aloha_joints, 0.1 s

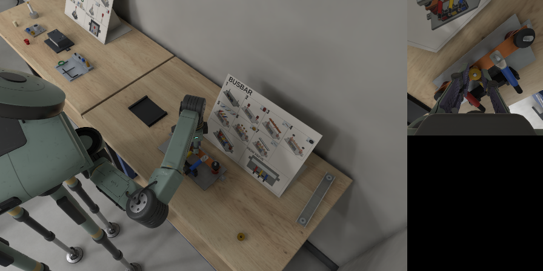R joints 84 108 -71 119 -65 97 -112, 590 -132 70, 0 0 -100, -47 -88 0, 25. Torso joints 578. Base. Camera 241 -697 1086, 33 47 -82, 82 -57 0
[1.462, 1.881, -1.241, 2.075, -1.140, 1.696, -1.963, 0.21, 0.578, 0.000, 0.000, 0.000]

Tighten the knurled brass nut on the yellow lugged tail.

[1.460, 1.884, -1.243, 2.076, -1.139, 1.693, -1.949, 0.11, 0.578, 0.000, 0.000, 0.000]
